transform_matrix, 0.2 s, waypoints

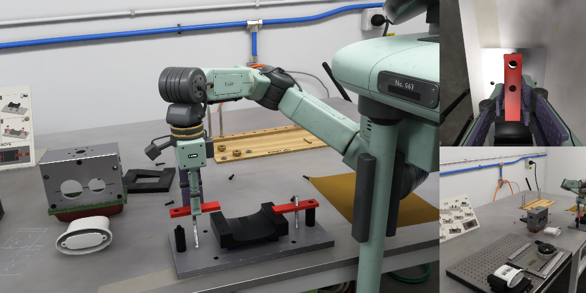R 261 452 125, -1 0 -100, 100 -1 -1, 24. Base. Camera -461 563 516, 91 -22 -35, -25 -97 -6
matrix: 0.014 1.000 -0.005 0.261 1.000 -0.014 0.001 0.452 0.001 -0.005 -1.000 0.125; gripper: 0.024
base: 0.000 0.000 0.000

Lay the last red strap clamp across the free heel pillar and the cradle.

matrix: 0.013 1.000 -0.005 0.263 1.000 -0.013 0.001 0.452 0.001 -0.005 -1.000 0.125; gripper: 0.014
